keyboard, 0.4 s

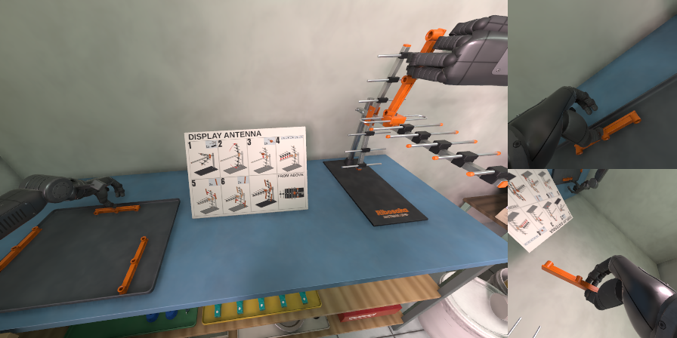R 301 38 373, -8 0 100, -100 -1 -8, 8, tips 15 36 124, 23 59 126, 6 60 125, -10 43 56, -22 41 51. L -519 474 483, 4 99 16, 10 16 -98, 34, tips 15 -22 124, 24 -71 126, 6 -71 126, -10 -41 66, -22 -39 60. Base. Head 9 29. Camera 517, -1 58 81, 100 2 0

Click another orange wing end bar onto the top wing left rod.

R> d1 s1 x8 thumb 0 -1 0 index -1 -1 -1 middle -1 -1 -1 L> d1 f10 x1
